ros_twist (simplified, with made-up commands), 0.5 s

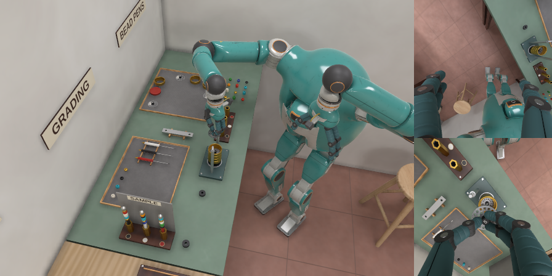R 486 -165 207, 0 0 -100, 2 100 0, 3, tips 0 -10 144, 12 10 146, -12 11 146. L 431 218 444, 0 0 -100, 0 -100 0, 126, tips 0 75 145, 12 -74 147, -12 -74 147. Base. Camera 1127 515 1222, -44 -49 -75, -76 65 2

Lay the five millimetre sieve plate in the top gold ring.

right_twist: {linear: {x: 0.002, y: 0.021, z: -0.091}, angular: {x: 0.00, y: 0.00, z: 0.00}}
right_gripper: {position: 0.000}
right_thumb: {thumb_x: 0.000, thumb_y: 0.000, thumb_z: 0.000}
right_index: {index_x: 0.000, index_y: 0.000, index_z: 0.000}
right_middle: {middle_x: 0.000, middle_y: 0.000, middle_z: 0.000}
left_twist: {linear: {x: 0.000, y: 0.000, z: 0.000}, angular: {x: 0.00, y: 0.00, z: 0.00}}
left_gripper: {position: 0.126}
left_thumb: {thumb_x: 0.000, thumb_y: 0.000, thumb_z: 0.000}
left_index: {index_x: 0.000, index_y: 0.000, index_z: 0.000}
left_middle: {middle_x: 0.000, middle_y: 0.000, middle_z: 0.000}
cmd_vel: {linear: {x: 0.000, y: 0.000}, angular: {z: 0.000}}
